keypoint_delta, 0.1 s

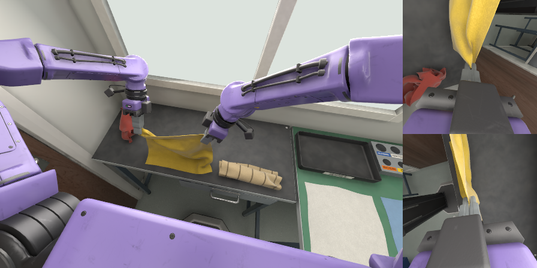R 15 496 289, -38 93 1, 22 8 97, 5. L -233 517 339, -11 86 -51, -19 -52 -83, 2. Base. Head 12 58. Camera 1478, 0 85 53, 100 0 0

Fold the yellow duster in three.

R504522517504502518502499508 L503515514504511516503504510 B500500500
